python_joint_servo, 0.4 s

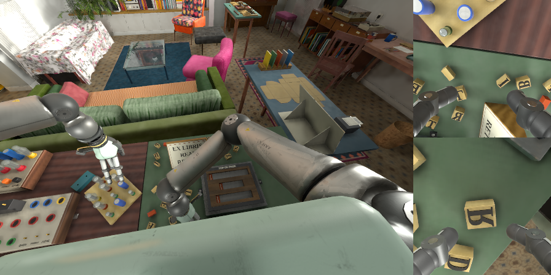R joints 69 -10 -120 103 -70 -25 -13, 224 71 65, -2 -1 -100, -80 -60 2, 47, tips 0 -33 145, 23 101 131, 0 32 147, -23 101 131. L joints 102 60 -116 113 -73 0 -35, 460 331 245, 0 -1 -100, 100 7 0, 48, tips 0 34 145, 23 -103 129, 0 -32 147, -23 -103 129. Torso joints 913. Base. Head -9 54. Camera 127 -8 810, 57 -9 -81, -15 -99 0
right.servo_j([1.200, -0.181, -2.094, 1.800, -1.214, -0.436, -0.224])
right.gripper.move(0.047)
right.move_thumb(0.000, -0.033, 0.145)
right.move_index(0.023, 0.101, 0.131)
right.move_middle(0.000, 0.032, 0.147)
right.move_ring(-0.023, 0.101, 0.131)
left.servo_j([1.789, 1.053, -2.026, 1.978, -1.275, -0.002, -0.606])
left.gripper.move(0.048)
left.move_thumb(0.000, 0.034, 0.145)
left.move_index(0.023, -0.103, 0.129)
left.move_middle(0.000, -0.032, 0.147)
left.move_ring(-0.023, -0.103, 0.129)
torso.move(0.913)
base.move(0.000, 0.000, 0.000)
head.move(-0.151, 0.948)

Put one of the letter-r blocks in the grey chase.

right.servo_j([1.152, -0.181, -2.144, 1.717, -1.145, -0.457, -0.320])
right.gripper.move(0.034)
right.move_thumb(0.000, -0.027, 0.145)
right.move_index(0.023, 0.103, 0.128)
right.move_middle(0.000, 0.025, 0.147)
right.move_ring(-0.023, 0.103, 0.128)
